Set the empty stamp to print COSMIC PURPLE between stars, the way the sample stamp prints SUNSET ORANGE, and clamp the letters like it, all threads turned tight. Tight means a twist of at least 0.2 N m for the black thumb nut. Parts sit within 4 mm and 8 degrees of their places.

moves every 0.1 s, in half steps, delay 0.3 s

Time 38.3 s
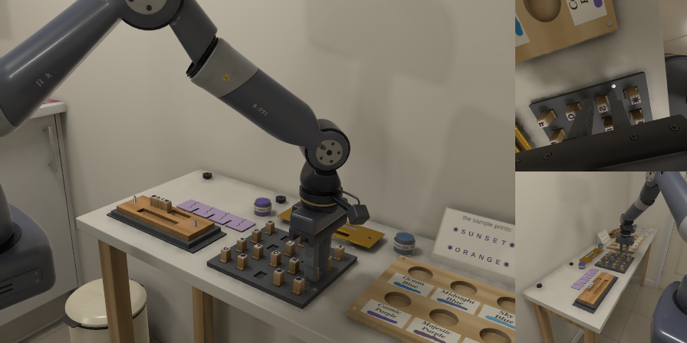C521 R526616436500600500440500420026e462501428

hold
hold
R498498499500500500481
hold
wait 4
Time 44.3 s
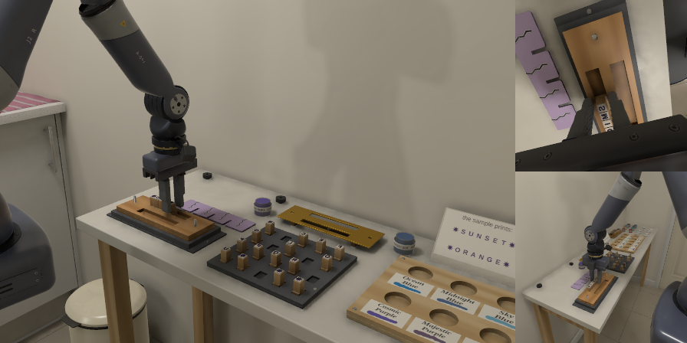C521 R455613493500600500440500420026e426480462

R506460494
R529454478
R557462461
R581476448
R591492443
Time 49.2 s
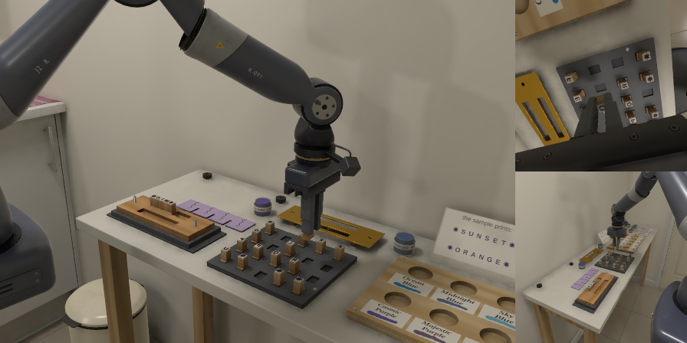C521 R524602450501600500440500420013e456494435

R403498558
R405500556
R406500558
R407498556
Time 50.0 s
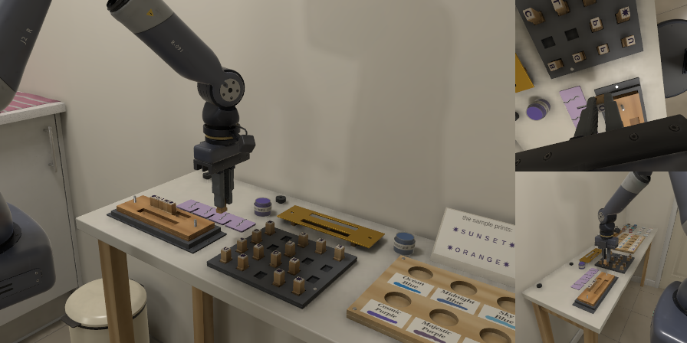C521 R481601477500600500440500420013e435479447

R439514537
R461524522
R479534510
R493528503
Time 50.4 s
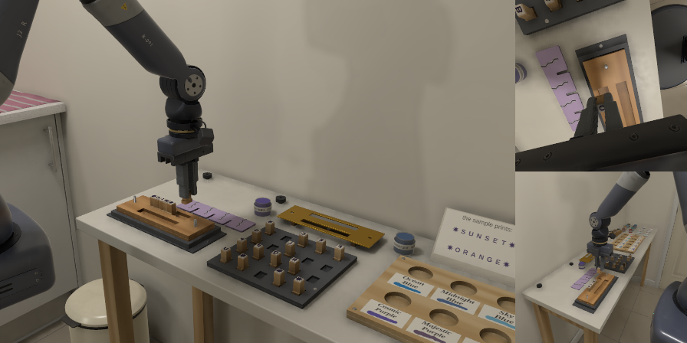C521 R463602488500600499440500420013e426475453

R500512500
hold
hold
R499500497
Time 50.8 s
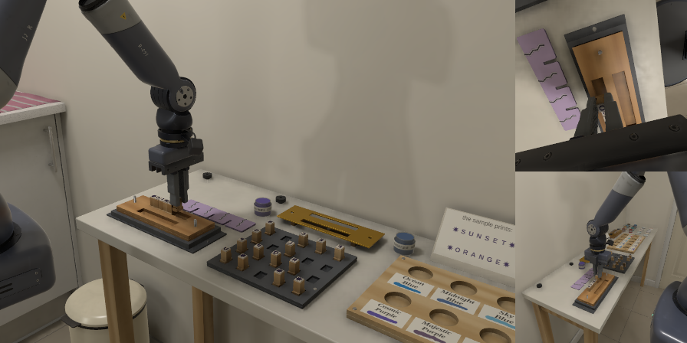C521 R458608490500600500440500420013e426478458

hold
R498500499
R496504502
R495508504
R496508502
R497508501
R498508499
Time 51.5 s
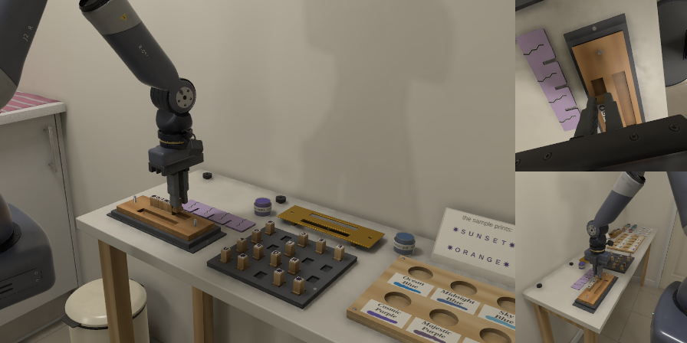C521 R458609491500600500440500420013e426478459

R498510499
R497508501
R497506501
hold
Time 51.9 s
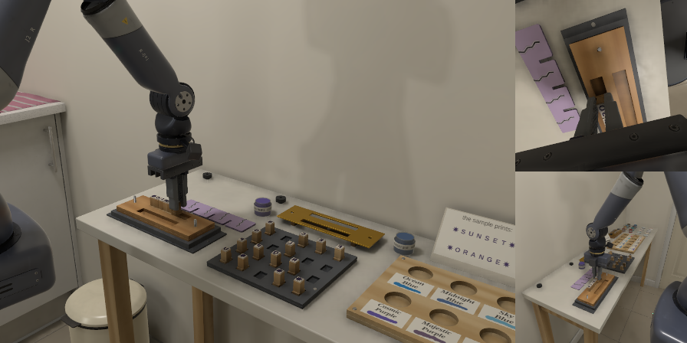C521 R458611491500600500440500420013e427480460

R498500499
hold
hold
R498500499500500500513
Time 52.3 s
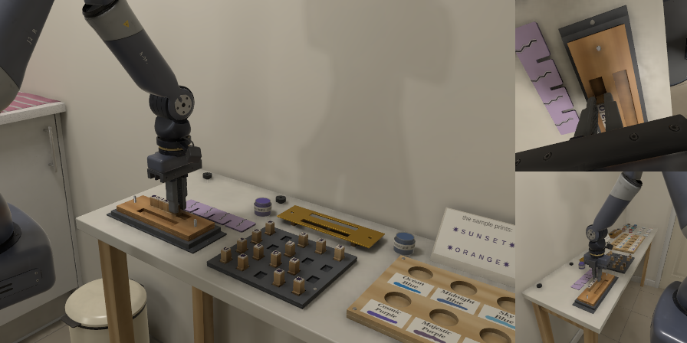C521 R457613491500600500440500420013e427480461

hold
hold
hold
R501488498
R501472498
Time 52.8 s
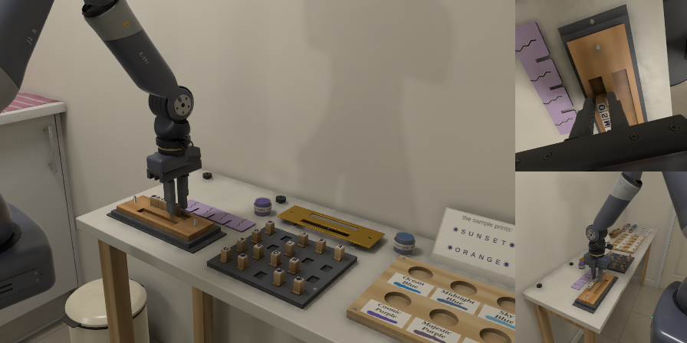C521 R457613491500600500440500420026e427480461

R514460493
R540456483
R567464472
R583482466
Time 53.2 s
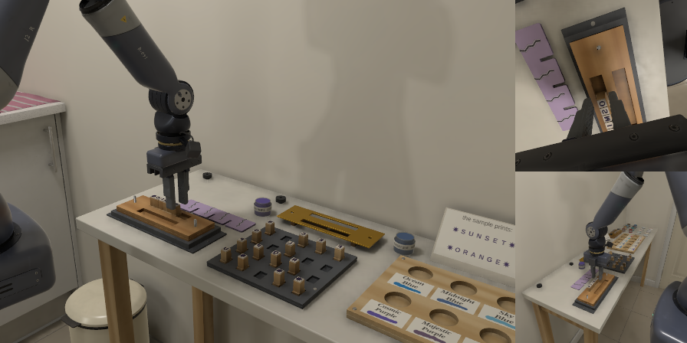C521 R457609491500600500440500420026e426479460

R590496462
R593500461
R595500462
R594500464501502498500
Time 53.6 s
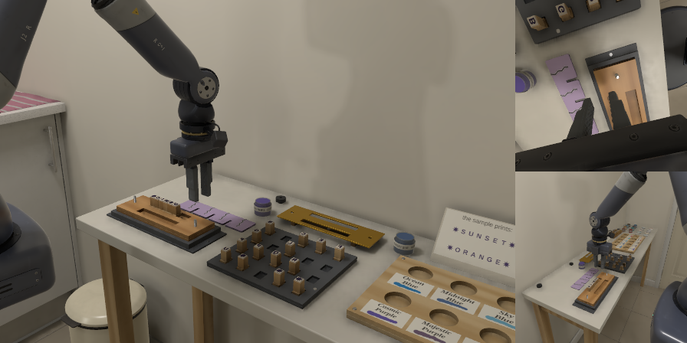C521 R473603486500600500440500420026e429478454

R592500463
R593498461
R592498463
R592500463
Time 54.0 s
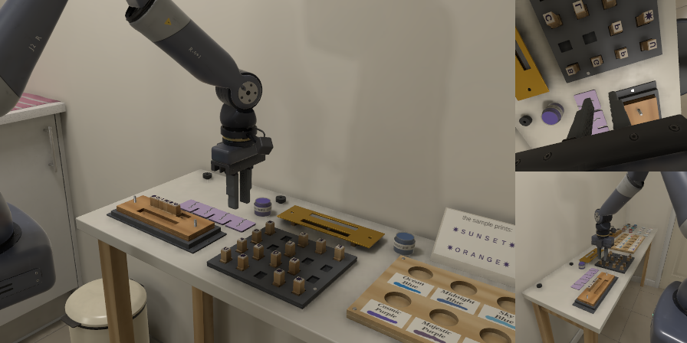C521 R493603478500600500439500421026e440483449

R585504466
R572510471
R552526480
R527544489
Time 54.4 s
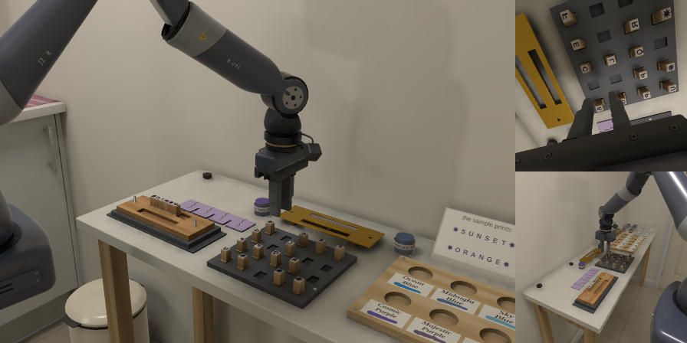C521 R514603470500600501439500421026e450491445

R509552494
R501544498
R498528499
hold
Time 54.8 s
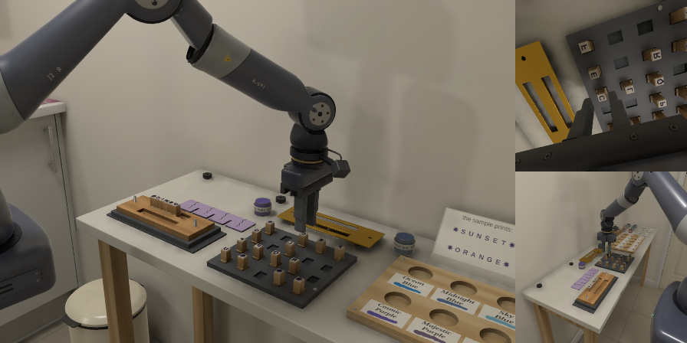C521 R523611466500600500439500421026e458500444

hold
R498498499
hold
R498498499500500500481
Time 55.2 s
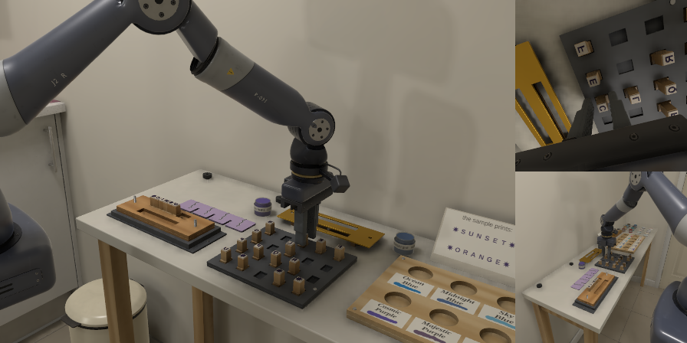C521 R524616466500600500439501421026e461504444

hold
hold
hold
hold
hold
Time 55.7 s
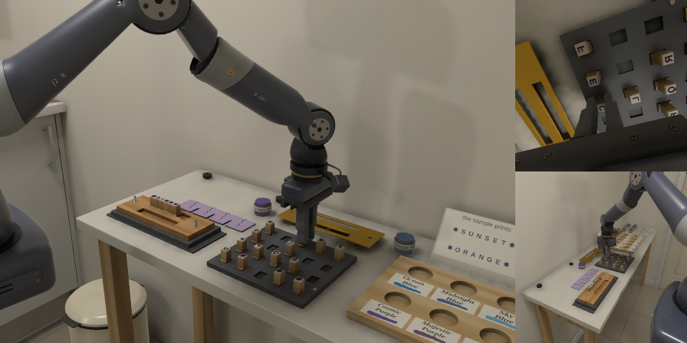C521 R524616466500600500439500421013e461504444

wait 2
R498484499
R498462499
R485444504
R462432513
R437442523
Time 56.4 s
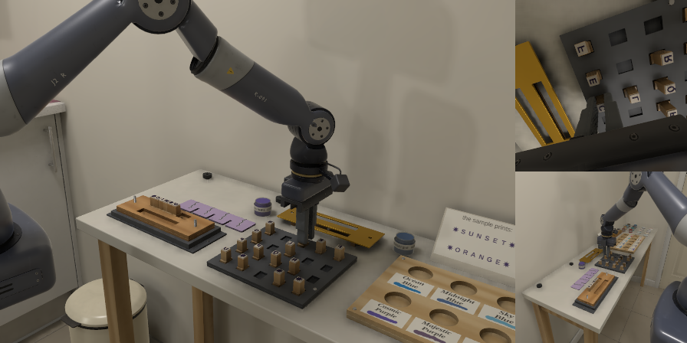C521 R524615466500600500439500421013e460503444

R416470528
R404490532
R403498534
R404500532
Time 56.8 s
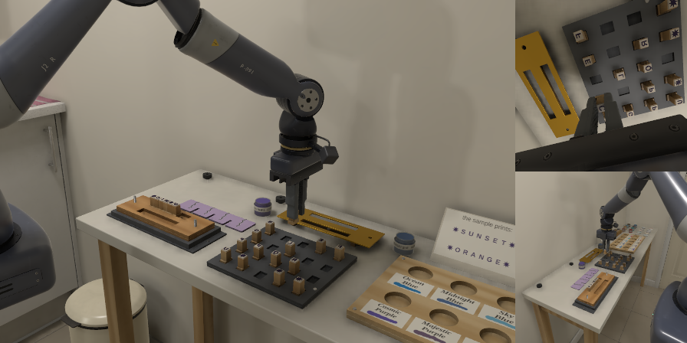C521 R516603469501600500439501421013e453493444

R403500534
R403498534
R403498534
R407498531
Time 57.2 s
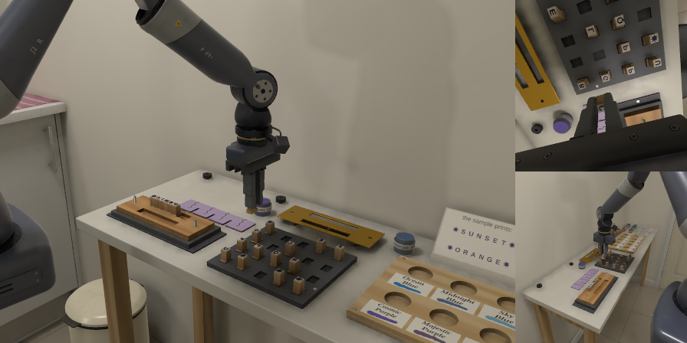C521 R496602476501600500439501421013e441483448

R411498529
R426506525
R442518519
R463526512
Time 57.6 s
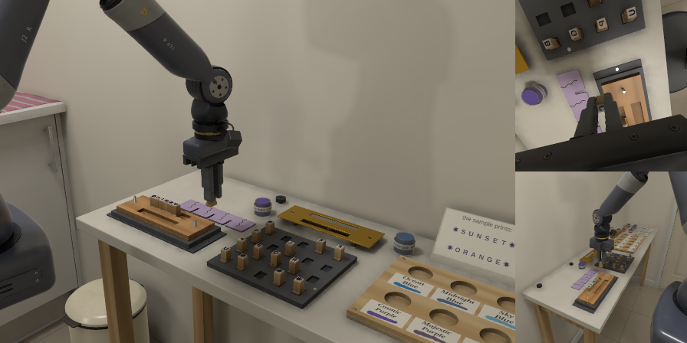C521 R475602484501600500439500421013e431477451

R484532506
R494526501
R500512500
hold
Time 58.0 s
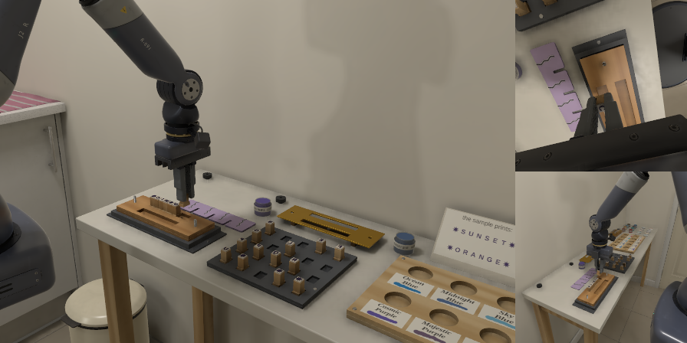C521 R462605488501600500439500421013e426476455

hold
R499500497
R498502499
R496504499
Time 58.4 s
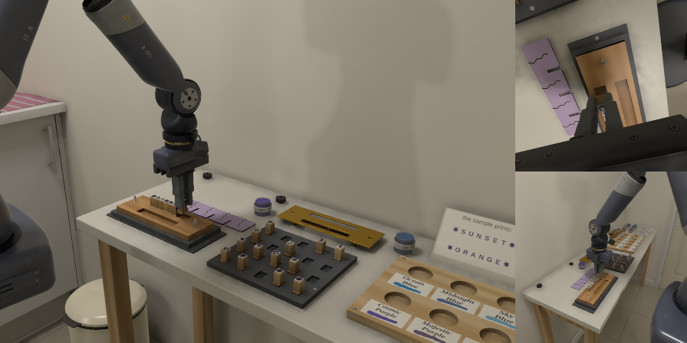C521 R461608488500600500439500421013e428478457

R494506501
R495508504
R496508502
R498508499
R498510499
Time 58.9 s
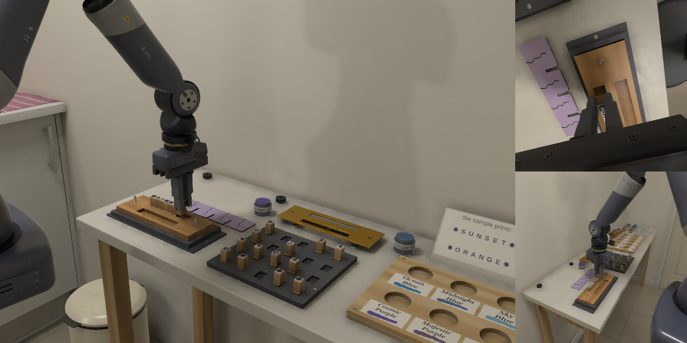C521 R461609488500600500439500421013e428479458

R497510501
R497506501
hold
hold
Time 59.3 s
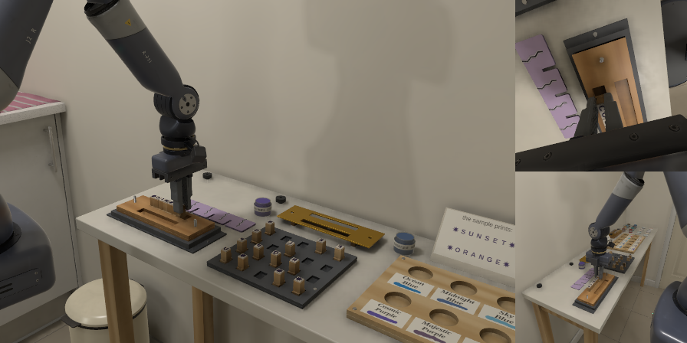C521 R460612489500600500439500421013e429480459

R498500499500500500513
hold
hold
hold
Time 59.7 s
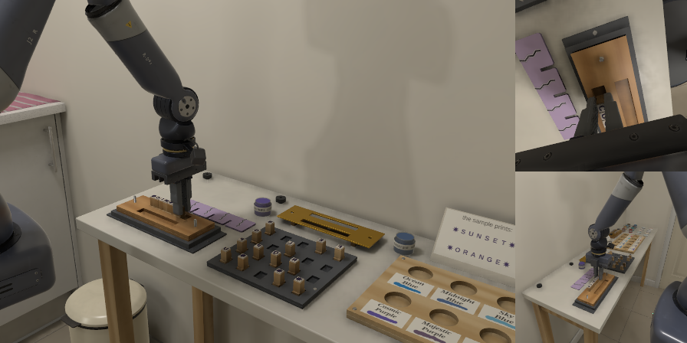C521 R460613489500600500439500421013e429480459

R501488498
R501468498
R512456482
R533456455
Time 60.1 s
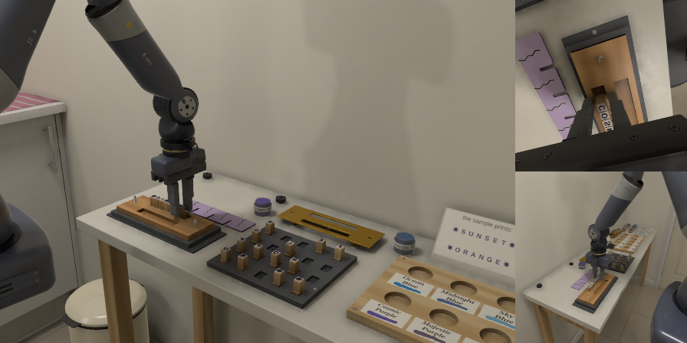C521 R460613489500600500439500421026e429481460

R551468431
R560486417
R566496412
R566500412
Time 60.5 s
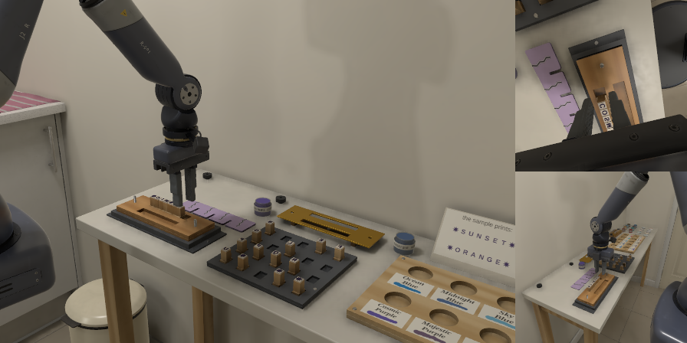C521 R462606487500600500439500421026e427476454

R567500410
R566500412
R562502419
R557506425
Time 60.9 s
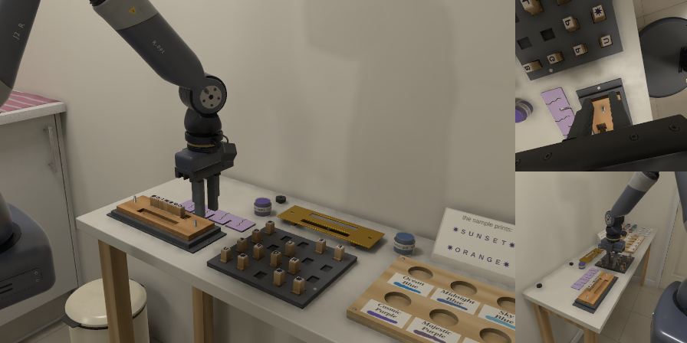C521 R477603467500600501439501421026e433476443

R542520444
R525544466
R512554486
R503550495
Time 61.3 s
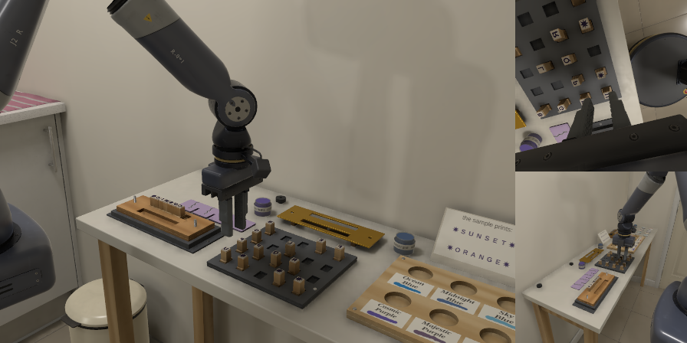C521 R491604449500600501439501421026e440479434

R498534499
hold
R498502499500498500500
hold
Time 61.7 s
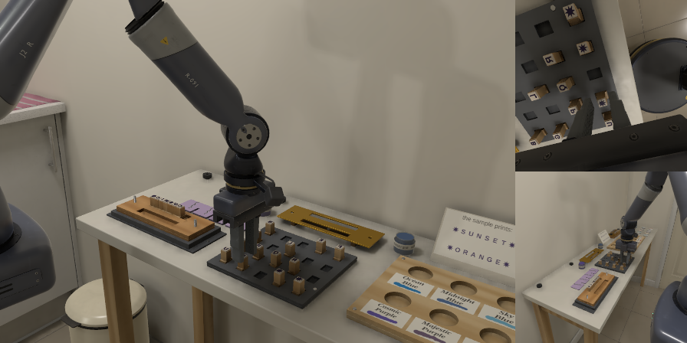C521 R495614445500600500439500421026e448485433

hold
R499498502500500500481
hold
hold
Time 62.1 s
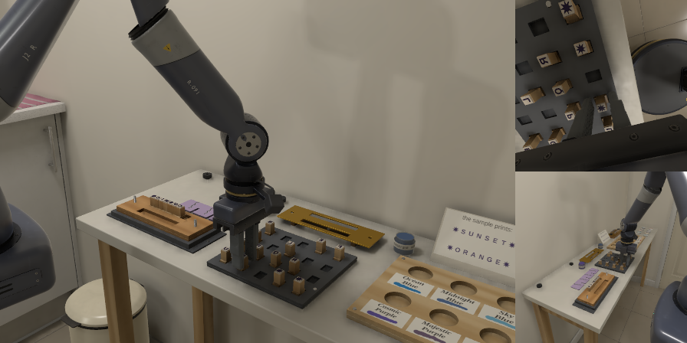C521 R495616444500600500440500420026e449486434

hold
hold
hold
hold
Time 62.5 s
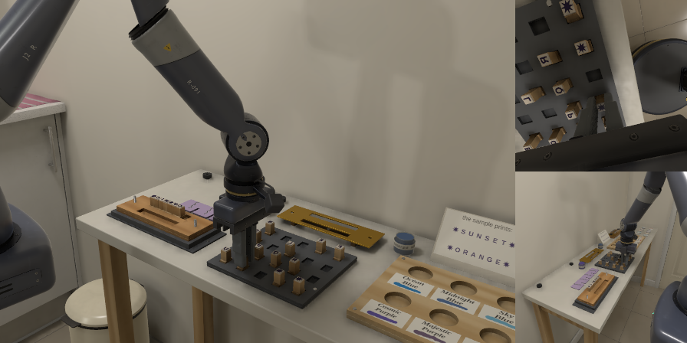C521 R495616445500600500440500420013e449486434

R498498499
R498486499
R498466499
R493448507
R482434524
R466442544
R452466564
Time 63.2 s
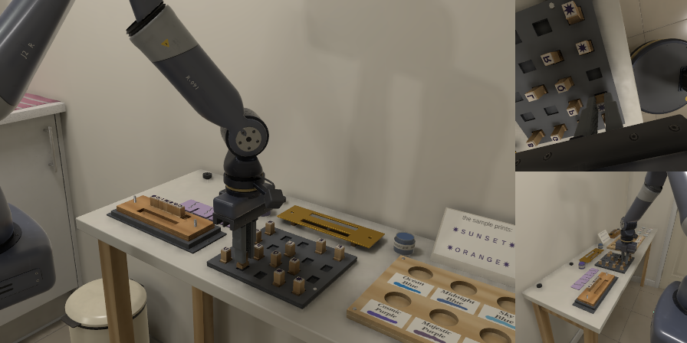C521 R495613445500600500440500420013e447484433

R444490576
R443498578
R441500578
R441500578
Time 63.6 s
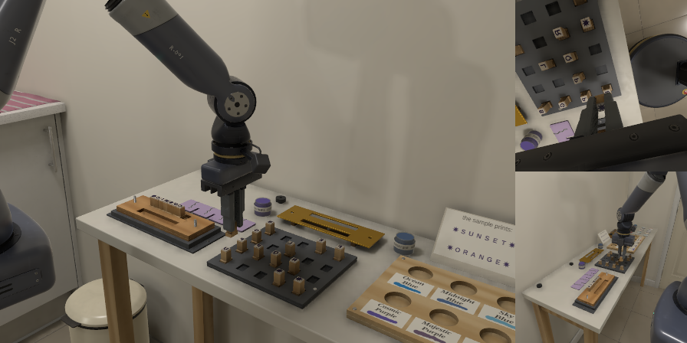C521 R489602452500600500440500420013e437477437

R444498576
R448500571
R454506561
R466518544
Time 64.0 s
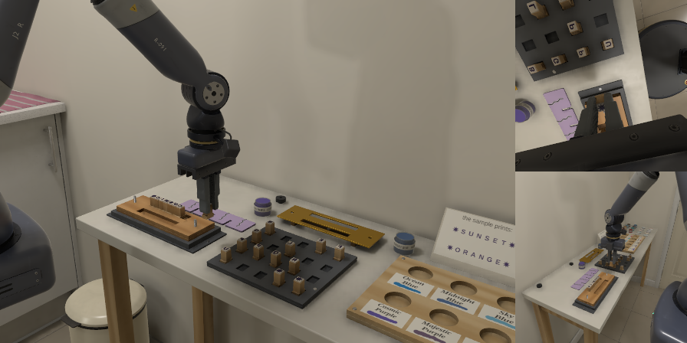C521 R475602471500600500440500420013e431475445

R479528527
R491532511
R496526502
hold
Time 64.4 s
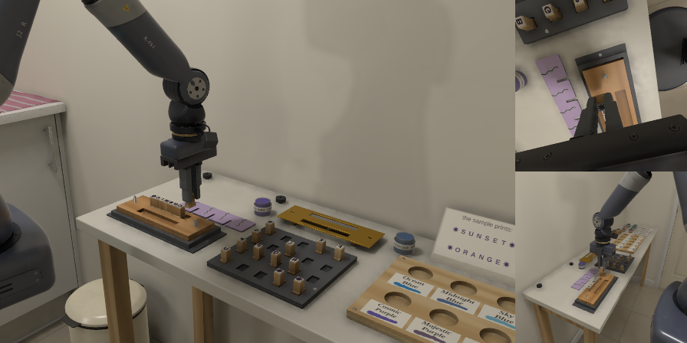C521 R465603484500600500440500420013e427476453

hold
hold
hold
hold
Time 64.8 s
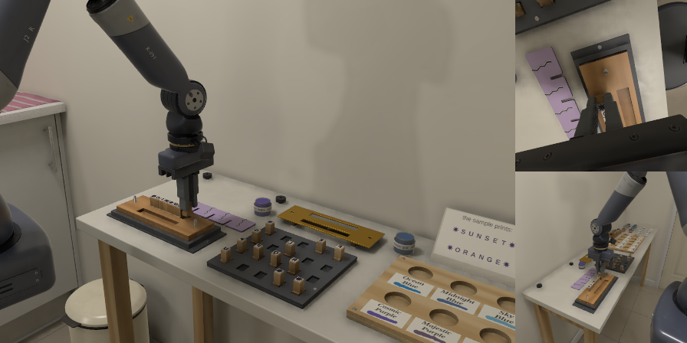C521 R464609486500600500440500420013e429479456

R502500497
hold
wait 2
R497500501
R493504503
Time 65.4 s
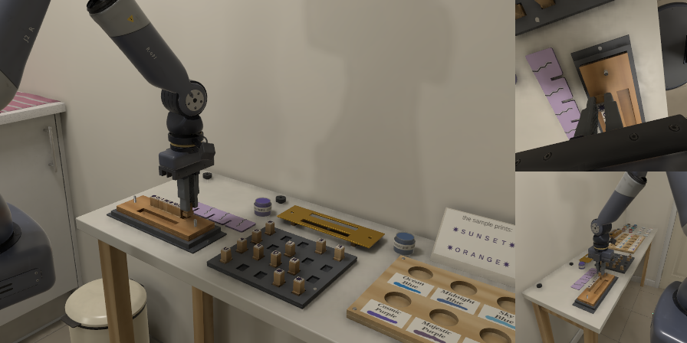C521 R465609486500600500440500420013e429479456

R493506503
R493506503
R495508504
R496510502
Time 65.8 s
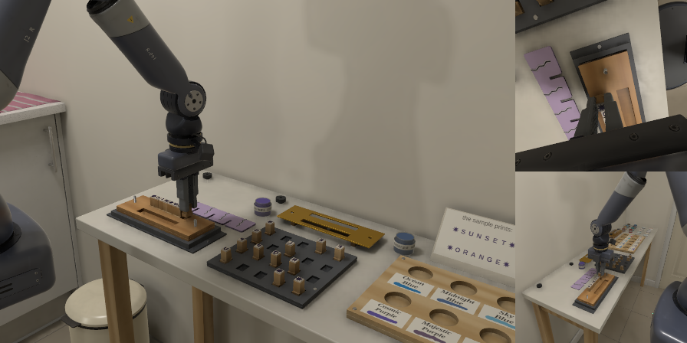C521 R464609486500600500440500420013e429479456

R500510500
R499510497
R499508497
hold
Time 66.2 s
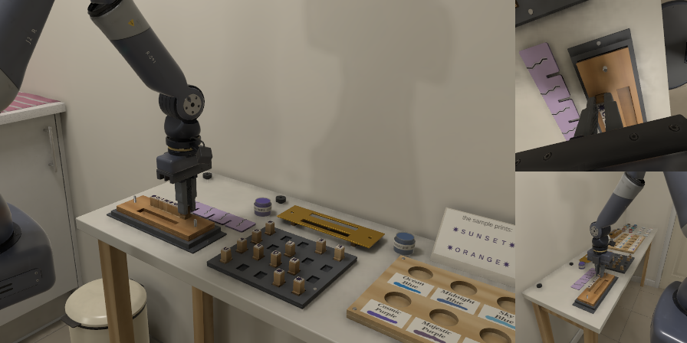C521 R463611487500600500440500420013e430480458

hold
R498500499
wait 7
R500498500500500500513
hold
hold
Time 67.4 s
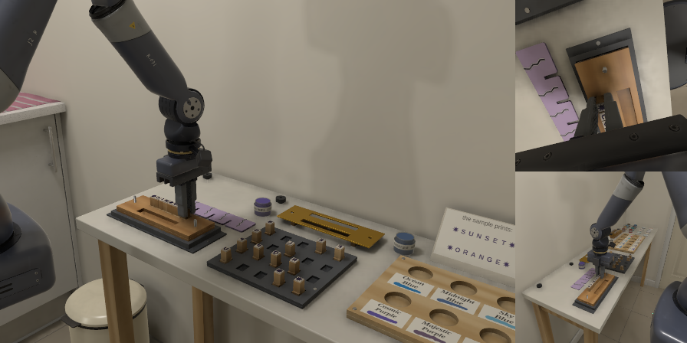C521 R463613487500600500440500420013e431481458

R499500497
R499496497
R499480497
R504464493
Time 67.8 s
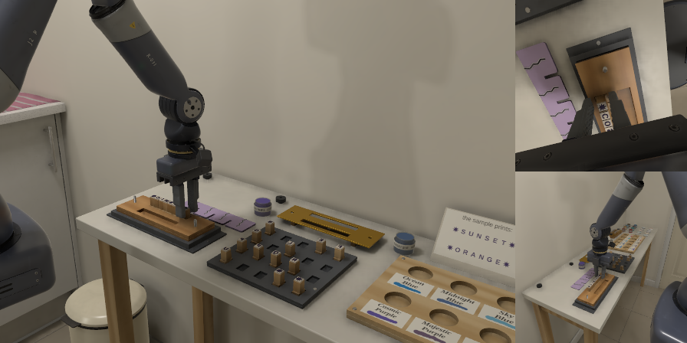C521 R463613487500600500440500420026e431481458

R522456474
R542458451
R556476434
R562494426
